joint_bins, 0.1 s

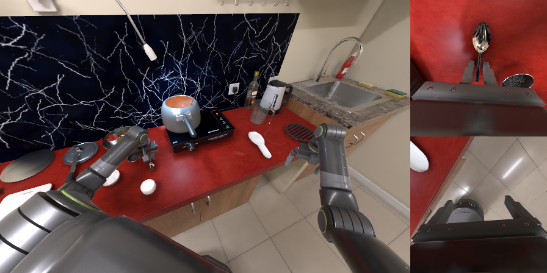R joints 48 11 67 13 -115 8, 640 -234 884, 0 0 -100, 0 -100 0, 110. L joints 6 49 99 42 -95 50, 449 496 814, 13 12 -98, -68 74 0, 19. Torso joints 700. Camera 131 33 1417, 67 29 -68, 39 -92 0

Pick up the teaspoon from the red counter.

128 128 128 128 128 128 255 128 128 128 128 128 128 0 128
